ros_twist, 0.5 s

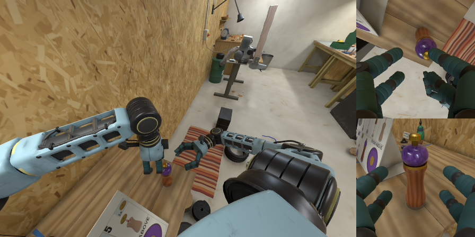R 333 -230 141, 7 99 -14, 100 -7 0, 69, tips 19 -42 131, 19 43 131, -19 42 131, -19 -42 131. L 328 -106 264, 0 -1 -100, 84 -55 0, 31, tips 19 23 131, 19 -24 131, -19 -23 131, -19 23 131. Base. Camera 120 -50 664, 59 -43 -68, -59 -81 0

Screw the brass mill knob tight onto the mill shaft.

right_twist: {linear: {x: -0.002, y: -0.071, z: 0.000}, angular: {x: 0.00, y: 0.00, z: 0.00}}
right_gripper: {position: 0.069}
right_thumb: {thumb_x: 0.000, thumb_y: 0.000, thumb_z: 0.000}
right_index: {index_x: 0.000, index_y: 0.000, index_z: 0.000}
right_middle: {middle_x: 0.000, middle_y: 0.000, middle_z: 0.000}
right_ring: {ring_x: 0.000, ring_y: 0.000, ring_z: 0.000}
left_twist: {linear: {x: 0.000, y: -0.001, z: 0.001}, angular: {x: 0.00, y: 0.00, z: 0.00}}
left_gripper: {position: 0.031}
left_thumb: {thumb_x: 0.000, thumb_y: 0.000, thumb_z: 0.000}
left_index: {index_x: 0.000, index_y: 0.000, index_z: 0.000}
left_middle: {middle_x: 0.000, middle_y: 0.000, middle_z: 0.000}
left_ring: {ring_x: 0.000, ring_y: 0.000, ring_z: 0.000}
cmd_vel: {linear: {x: 0.000, y: 0.000}, angular: {z: 0.000}}
